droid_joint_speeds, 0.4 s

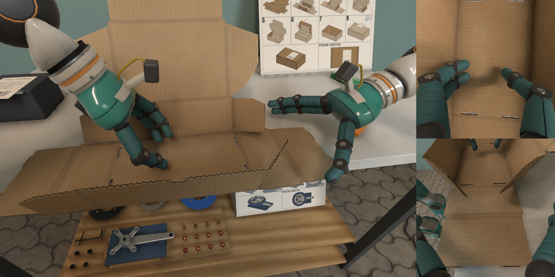R joints 37 53 -35 75 120 -69 -1, 460 -205 810, -1 85 -53, 100 1 0, 126, tips 0 -102 126, 12 102 129, -12 102 129. L joints 50 34 -42 96 65 -76 53, 463 33 816, 8 -46 -88, -100 0 -8, 51, tips 0 34 146, 12 -34 147, -12 -34 146. Torso joints 479. Base. Head -8 39. Camera 193 -12 1044, 77 -11 -63, -14 -99 0

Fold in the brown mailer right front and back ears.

[0.00, 0.00, 0.00, 0.00, 0.00, 0.00, 0.00, 0.00, 0.000, 0.000, 0.000, 0.000, 0.000, 0.000, 0.000, 0.000, 0.000, -0.01, -0.02, -0.02, -0.04, -0.02, 0.03, -0.02, 0.59, 0.000, 0.000, 0.000, 0.000, 0.000, 0.000, 0.000, 0.000, 0.000, 0.000, 0.000, 0.000, 0.000, 0.00, 0.00]
